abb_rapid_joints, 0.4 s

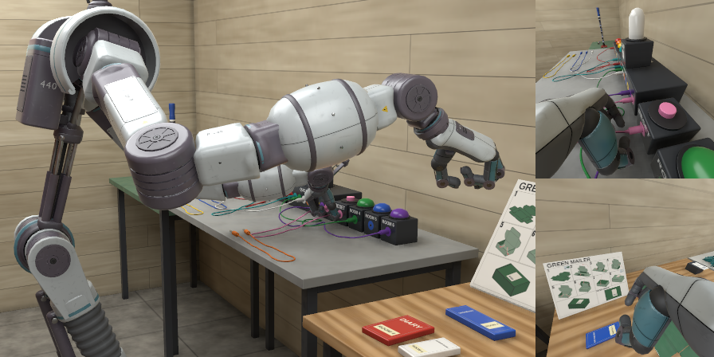R joints -5 66 36 93 70 -61 38, 583 -755 300, 30 36 -88, 76 -65 0, 10, tips 24 37 133, 26 80 135, 9 54 92. L joints 49 3 -31 70 -21 -97 127, 835 136 23, 46 -3 -89, 9 -99 8, 11, tips 24 -36 134, 26 -80 135, 9 -55 93. Torso joints 539. Base. Camera -357 -1733 553, 45 88 -17, 89 -46 -1
T_ROB_R: MoveAbsJ [-4.8,66.2,36.0,93.1,69.9,-61.0,38.5], vmax, fine, tool0;
T_ROB_R: g_MoveTo 10.2;
T_ROB_R: Set_thumb [24.1,36.6,133.1];
T_ROB_R: Set_index [25.9,80.1,135.1];
T_ROB_R: Set_middle [8.9,54.3,92.3];
T_ROB_L: MoveAbsJ [48.7,3.3,-30.9,70.5,-21.3,-97.0,126.9], vmax, fine, tool0;
T_ROB_L: g_MoveTo 10.5;
T_ROB_L: Set_thumb [24.4,-36.4,133.5];
T_ROB_L: Set_index [26.0,-80.2,135.4];
T_ROB_L: Set_middle [8.8,-54.5,92.5];
Set_torso [539.2];
Set_base [0.0,0.0,0.0];

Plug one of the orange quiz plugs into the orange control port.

T_ROB_R: MoveAbsJ [-4.9,66.1,36.0,93.1,69.8,-61.0,38.5], vmax, fine, tool0;
T_ROB_R: g_MoveTo 10.0;
T_ROB_R: Set_thumb [24.1,36.3,132.9];
T_ROB_R: Set_index [25.3,79.7,135.0];
T_ROB_R: Set_middle [8.9,54.3,92.4];
T_ROB_L: MoveAbsJ [48.2,4.5,-31.5,74.3,-20.4,-99.8,126.2], vmax, fine, tool0;
T_ROB_L: g_MoveTo 9.9;
T_ROB_L: Set_thumb [24.4,-36.7,133.9];
T_ROB_L: Set_index [25.9,-79.7,135.1];
T_ROB_L: Set_middle [8.8,-54.6,92.5];
Set_base [0.2,0.0,0.0];
